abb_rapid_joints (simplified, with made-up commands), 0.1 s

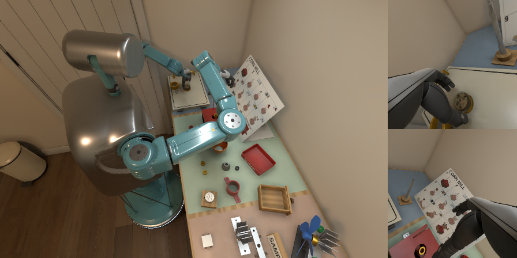R joints 98 10 -75 94 53 -99 76, 539 16 1041, 0 0 -100, 100 0 0, 96, tips 15 -12 123, 21 106 124, 4 106 125. L joints 91 61 -102 116 41 -82 105, 503 340 857, 0 0 -100, -76 -65 0, 67, tips 15 -6 125, 22 -88 126, 4 -88 126. Torso joints 263. Base. Camera 112 -544 1666, 25 53 -81, 88 -48 -4
T_ROB_R: MoveAbsJ [98.2,9.6,-74.7,94.2,52.7,-98.8,76.4], v10, fine, tool0;
T_ROB_R: g_MoveTo 96.0;
T_ROB_R: Set_thumb [15.0,-12.0,123.1];
T_ROB_R: Set_index [21.2,105.6,124.3];
T_ROB_R: Set_middle [4.0,106.3,125.3];
T_ROB_L: MoveAbsJ [91.1,61.5,-101.8,116.2,40.8,-81.9,104.8], v10, fine, tool0;
T_ROB_L: g_MoveTo 67.3;
T_ROB_L: Set_thumb [14.9,-5.5,124.6];
T_ROB_L: Set_index [21.6,-87.6,125.6];
T_ROB_L: Set_middle [3.7,-88.0,125.7];
Set_torso [263.4];
Set_base [0.0,0.0,0.0];

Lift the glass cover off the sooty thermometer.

T_ROB_L: MoveAbsJ [89.4,60.3,-102.2,114.7,39.4,-80.9,105.8], v80, fine, tool0;
T_ROB_L: g_MoveTo 60.7;
T_ROB_L: Set_thumb [14.8,-9.5,124.6];
T_ROB_L: Set_index [20.6,-85.6,125.6];
T_ROB_L: Set_middle [3.7,-86.0,124.8];
Set_base [-0.1,0.1,0.0];
